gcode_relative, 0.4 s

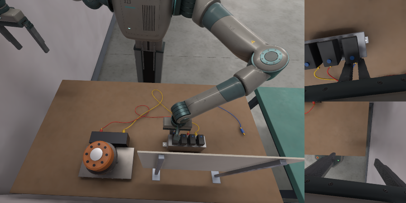R 373 -474 369, 0 0 -100, 0 -100 0, 128. L 570 246 49, 0 0 -100, 11 -99 0, 14. Base. Camera 846 167 817, -52 -8 -85, -16 99 1

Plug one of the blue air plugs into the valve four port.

T1 G91 G1 X-0.8 Y0.1 Z0.3
T2 G91 G1 X-0.4 Y-0.3 Z-0.1 A0.0 B0.0 C0.0 S27.7
M100 (base) 0.3 0.0 0.0
